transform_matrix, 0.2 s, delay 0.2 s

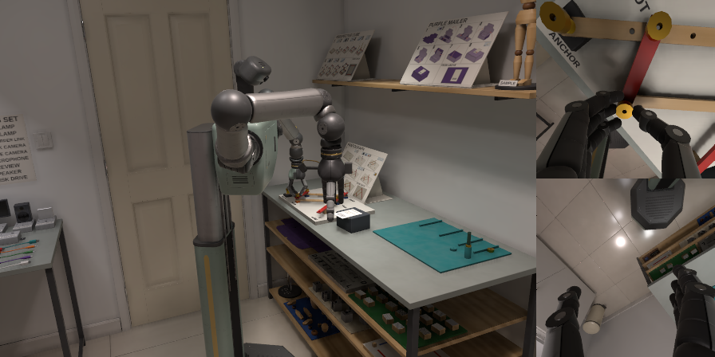R 379 -346 374, 0 -1 -100, 0 100 -1, 126, tips 0 -75 145, 23 74 147, 0 74 147, -23 74 147. L 122 705 73, 0 -1 -100, 100 -10 0, 20, tips 0 18 144, 23 -12 145, 0 -19 147, -23 -12 145. Base. Camera 457 -1538 800, -21 94 -27, 98 20 -5
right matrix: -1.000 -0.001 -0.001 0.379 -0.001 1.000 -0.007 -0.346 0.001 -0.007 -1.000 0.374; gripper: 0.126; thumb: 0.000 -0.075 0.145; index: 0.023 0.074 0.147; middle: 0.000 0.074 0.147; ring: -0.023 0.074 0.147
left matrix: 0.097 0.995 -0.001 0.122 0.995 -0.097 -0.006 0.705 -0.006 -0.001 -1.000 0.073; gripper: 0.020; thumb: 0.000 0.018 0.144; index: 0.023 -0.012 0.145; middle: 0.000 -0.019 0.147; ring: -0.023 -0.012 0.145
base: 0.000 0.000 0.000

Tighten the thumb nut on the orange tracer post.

right matrix: -1.000 -0.001 0.000 0.379 -0.001 1.000 -0.007 -0.346 0.000 -0.007 -1.000 0.374
left matrix: 0.819 0.574 0.004 0.121 0.574 -0.819 -0.011 0.704 -0.003 0.011 -1.000 0.072; gripper: 0.005; thumb: 0.000 0.014 0.143; index: 0.023 -0.013 0.146; middle: 0.000 -0.012 0.145
